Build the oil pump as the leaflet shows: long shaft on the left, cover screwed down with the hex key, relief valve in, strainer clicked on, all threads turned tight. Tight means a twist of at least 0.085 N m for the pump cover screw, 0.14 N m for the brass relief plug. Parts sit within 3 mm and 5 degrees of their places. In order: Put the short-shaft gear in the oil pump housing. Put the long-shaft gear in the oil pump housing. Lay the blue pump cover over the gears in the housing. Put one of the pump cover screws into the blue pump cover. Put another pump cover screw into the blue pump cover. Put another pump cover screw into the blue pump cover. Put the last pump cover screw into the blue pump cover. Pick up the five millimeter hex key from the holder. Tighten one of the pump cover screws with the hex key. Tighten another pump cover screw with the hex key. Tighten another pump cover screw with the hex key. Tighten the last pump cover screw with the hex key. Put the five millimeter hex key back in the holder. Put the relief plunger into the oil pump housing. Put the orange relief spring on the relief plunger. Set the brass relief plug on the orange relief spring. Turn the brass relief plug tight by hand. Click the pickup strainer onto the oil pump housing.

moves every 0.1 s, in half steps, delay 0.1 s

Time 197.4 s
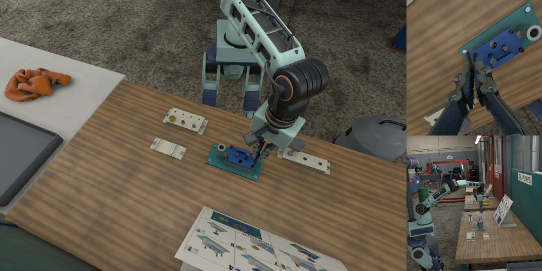C559 R543637312499600499418499558004e512556393

R500502500499388502500e483526493
R500502500500398500500
R498502499500438500500
R500504500
R502510501500496500500
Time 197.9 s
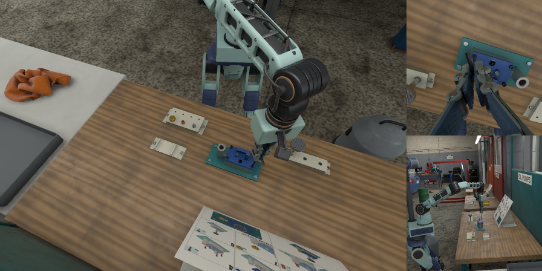C559 R543637312498600499402498481004e508561392

R500512500
R500508500
hold
hold
R501504498501544498500
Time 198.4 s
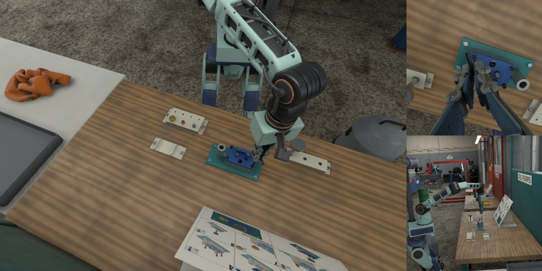C559 R543639312498600499402498480004e508562392

R500504500501588498500
R502504501500606500500e512482503
R502504501500606500500
R502504501500606500500
R502504501501606498500
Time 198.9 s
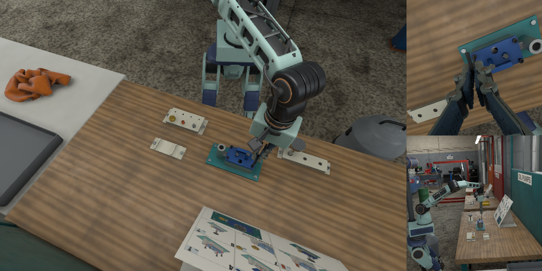C559 R543639312498600499418499557004e511558393

R502504501502608499500
R502504501502606499500e518488501
R504504501500606500500
R504504501500606500500
R502504501501604498500
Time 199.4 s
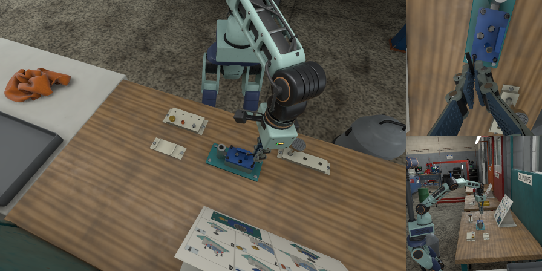C559 R543638312498600499504501600004e516552394

R502504501501606498500e518488501
R504504501501608498500
R504504499502608499500
R504506499502606499500
R504506499500606500500
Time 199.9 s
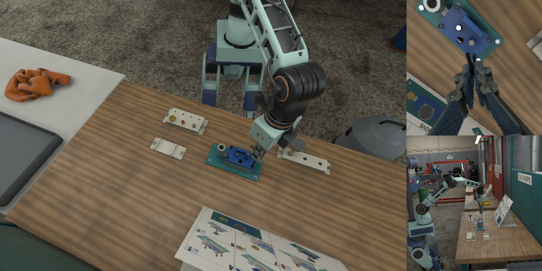C559 R543638312498600500586502551004e522548395

R504506501500606500500e520490502
R502506499501606498500
R502506499501606498500
R504506499501606498500
R504506499500608500500
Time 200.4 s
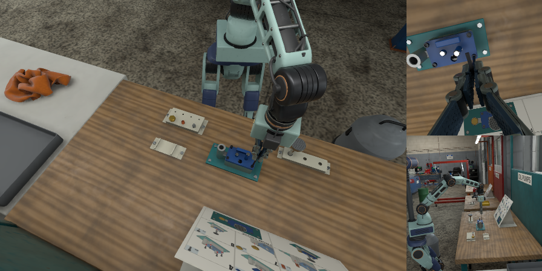C559 R543638312498600500590502456004e529545395

R504506499500606500500e521496500
R504506499501606498500
R502506499499606498500
R502506499499606498500
R502508499500604500500
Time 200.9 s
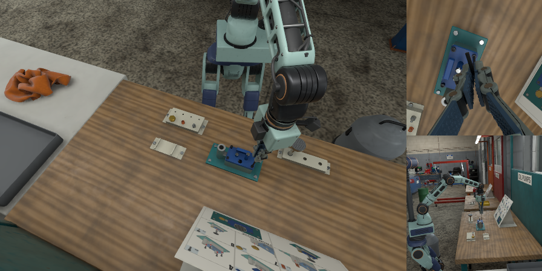C559 R543638312498600499513500401004e536544396

R502508499500606500500
R502508499500608500500
R501508498500608500500e517500499
R501508498500606500500
R501508498498606499500
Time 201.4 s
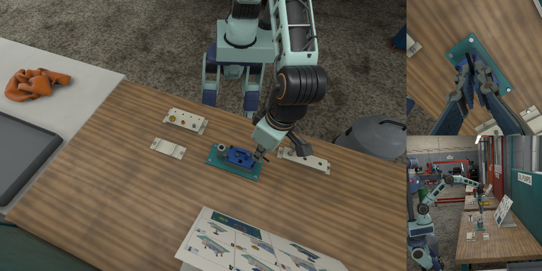C559 R543638312498600500424498435004e542543396

R500508500498598499500
R501508498500562500500
hold
hold
hold
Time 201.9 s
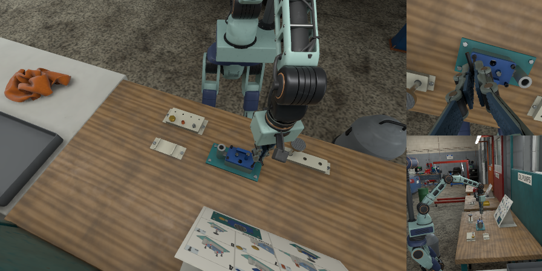C559 R543638312498600500401498486004e547543396

R500500500500494500500
R500492500500480500500
R500490500500444500500
R500494500500408500500
R500498500501394498500
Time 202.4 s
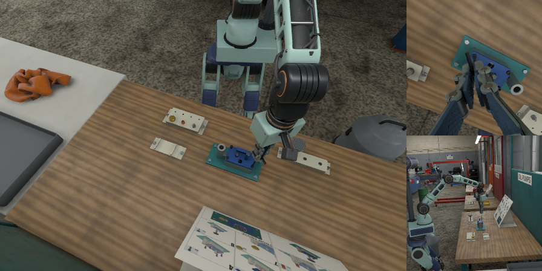C559 R543637312498600500409498458004e546542396

R500500500501390498500
R500500500500390500500
R500500500500390500500
R500500500500388500500
R500500500500390500500
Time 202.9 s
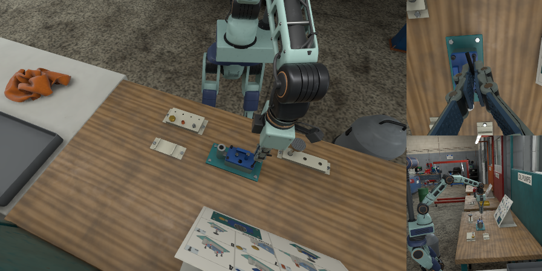C559 R543637312498600500502500400004e538543396

R500500500501392498500
R500500500501390498500
R500498500500390500500e469508499
R500498500500388500500
R500500500500390500500
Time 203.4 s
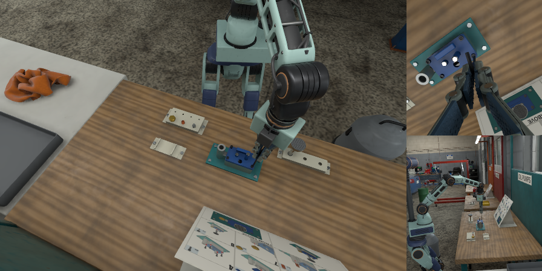C559 R543637312498600500587501451004e531545396

R500500500500388500500
R500500500500388500500
R500500500500392500500
R500500500500390500500
R500500500500388500500e470514497
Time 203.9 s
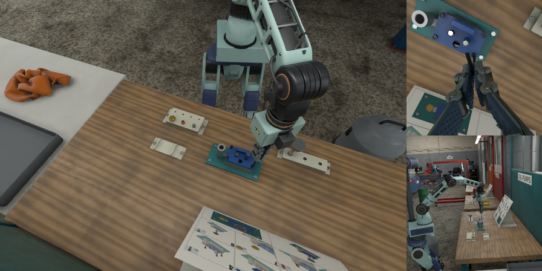C559 R543637312498600500586502552004e525547395

R500500500500390500500
R498500499500390500500
R500500500500390500500
R500500500500388500500
R500500500500390500500e474520496
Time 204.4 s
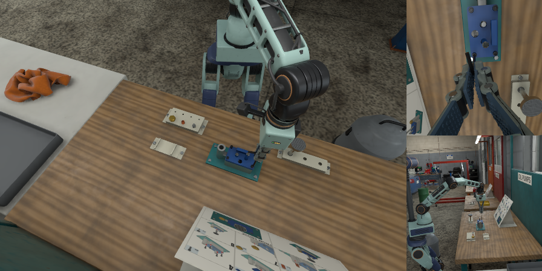C559 R543637312498600500498500600004e519551394

R500500500500390500500
R498500499500390500500
R500500500501390498500
R500500500498390499500
R500500500498390499500
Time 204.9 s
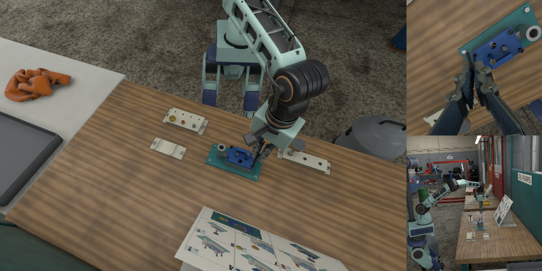C559 R543637312498600500413499549004e512556393

R500498500500390500500e479524494
R500500500500398500500
R500504500500436500500
R500506500500478500500
R500510500
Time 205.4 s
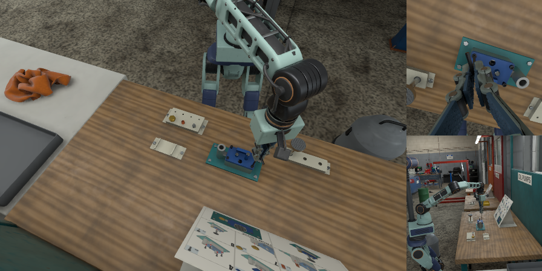C559 R543637312498600500402498481004e509560392

R500512500500500500500
R500508500
hold
hold
R500504500500544500500
R500504500500588500500
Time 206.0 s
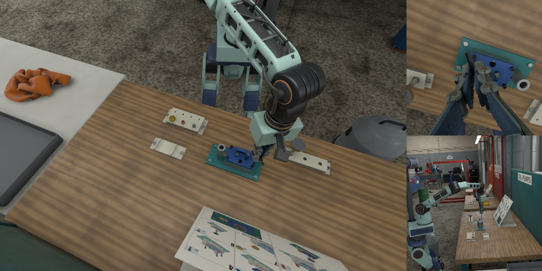C559 R543639312498600500402498480004e509561392

R500504500500604500500e513484504
R502504501500606500500
R502504501500608500500
R502504501502606501500
R502504501502604499500e518486501
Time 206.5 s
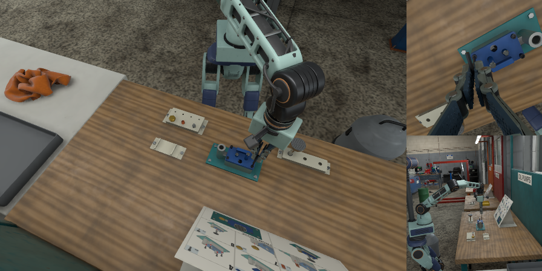C559 R543639312498600499425499566004e513555394

R502504501501606498500
R502504501500606500500
R504504501500608500500
R504504501502606501500e520488502
R504504501501606498500
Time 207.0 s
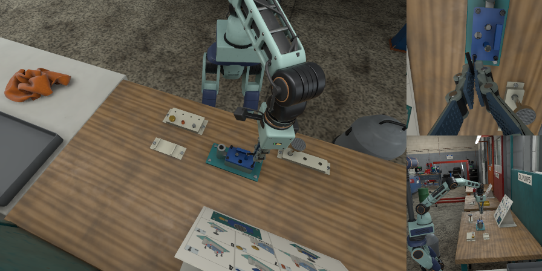C559 R542639312498600499515501599004e519550395

R502504499501604498500
R502506499501606498500
R504506499500606500500
R504506499500606500500e521492500
R504506499501606498500
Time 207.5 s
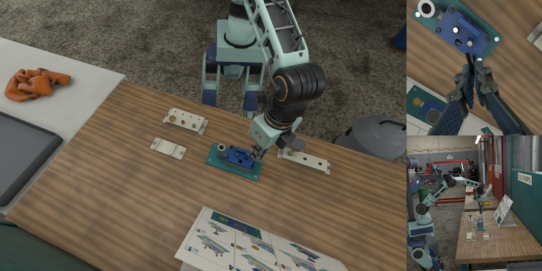C559 R543638312498600499595502533004e527546395

R502506499501606498500
R502506499501606498500
R504506499500606500500
R502506499500606500500
R502506499500606500500
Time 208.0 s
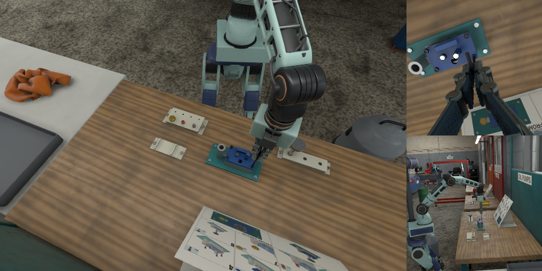C559 R543638312498600500584501446004e532544396

R502506499501606498500e519498499
R502506499500606500500
R502508499500608500500
R502508499500606500500
R502508499500604500500
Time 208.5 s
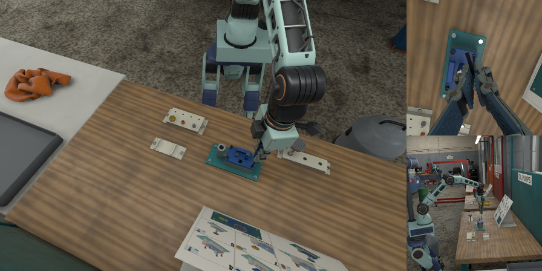C559 R543638312498600500500500400004e539543396

R502508499500606500500e519498499
R502508499500606500500e516498501
R501508498498600499500
R501508498500580500500
R501508498500556500500
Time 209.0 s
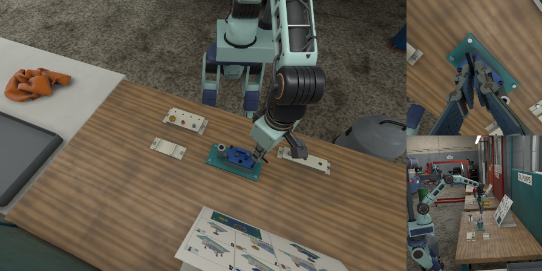C559 R543638312499600499413499450004e545543396

R500508500500548500500
R500508500500544500500
R500508500500542500500
R500510500500542500500e542506498
R500512500501542502500e581516495
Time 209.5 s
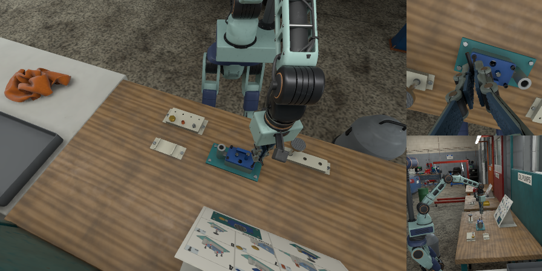C559 R543638312499600500401499488004e548543396

R500512500501540502500e599528490
R500512500501532502500e584532489
R501510498501522502500e559528492
R501502498500490500500e474490503
hold
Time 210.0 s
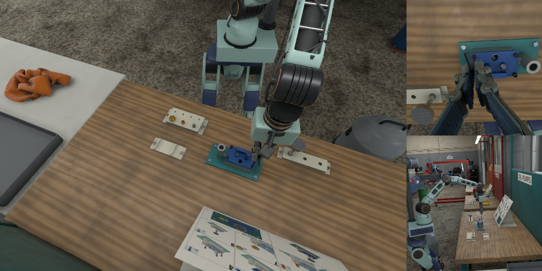C559 R543638312499600499402499519004e567548394

hold
hold
hold
R498492499
R498486499
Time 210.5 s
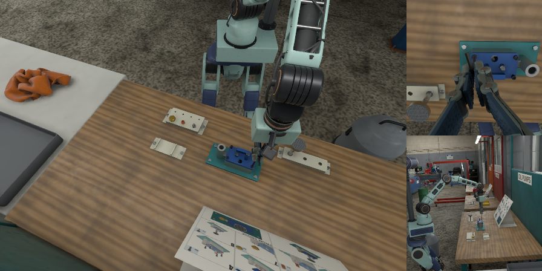C559 R543638312499600499401499511004e561545395

R500486500
R500492500500492500500
R500488500500452500500
R500480500500408500500
R500478500500388500500
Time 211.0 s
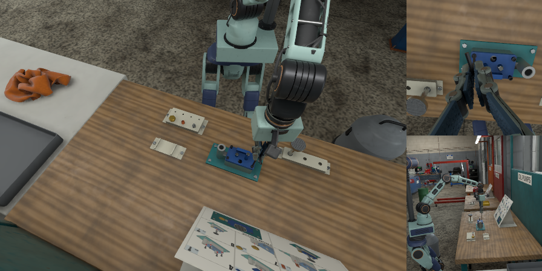C559 R542634312499600499401499487004e559543396

R500480500500384500500
R499482502498386499500
R496484505498386499500
R494486507500386500500
R491486508500386500500
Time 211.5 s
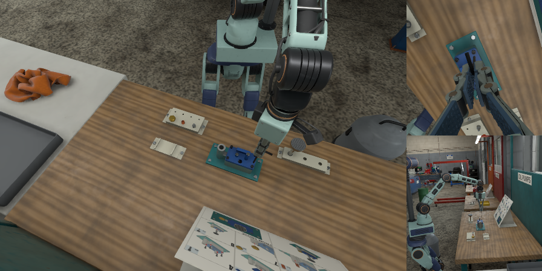C559 R542630313499600499456499410004e553541398

R490488514500386500500
R487488517500384500500
R485488516500386500500
R482490518500386500500
R482492520500386500500
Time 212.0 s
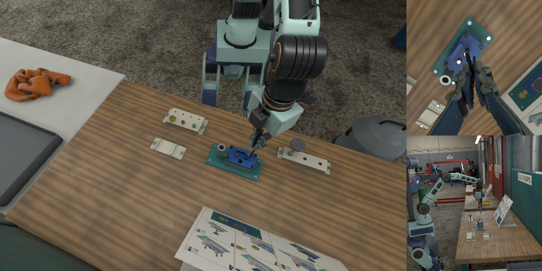C559 R539626316499600499559500419004e545537402

R481494522500384500500
R482494520498386499500
R481496522500386500500
R481496522500386500500
R484498520500384500500
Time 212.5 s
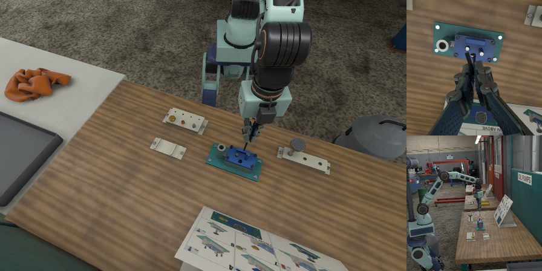C559 R533625323500600499597501526004e536533408

R484500520500386500500
R482500518498384499500
R484502518498386499500
R487502517498384501500
R488504513498384501500
